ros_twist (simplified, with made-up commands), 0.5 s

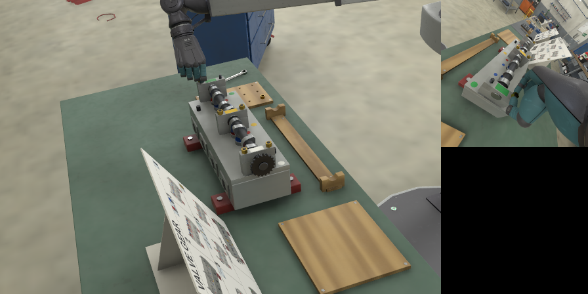R 764 -199 146, -1 0 -100, 1 100 0, 0, tips 18 36 104, 19 59 103, 7 33 70, -8 29 64, -17 31 56. Base. Camera 1052 1185 850, -19 -81 -55, -95 30 -12

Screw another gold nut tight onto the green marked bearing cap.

twist: {linear: {x: -0.004, y: -0.005, z: 0.000}, angular: {x: -0.02, y: 0.00, z: -2.03}}
gripper: {position: 0.000}
thumb: {thumb_x: 0.000, thumb_y: 0.000, thumb_z: 0.000}
index: {index_x: 0.000, index_y: 0.000, index_z: 0.000}
middle: {middle_x: 0.000, middle_y: 0.000, middle_z: 0.000}
ring: {ring_x: 0.000, ring_y: 0.000, ring_z: 0.000}
little: {little_x: 0.000, little_y: 0.000, little_z: 0.000}
cmd_vel: {linear: {x: 0.000, y: 0.000}, angular: {z: 0.000}}
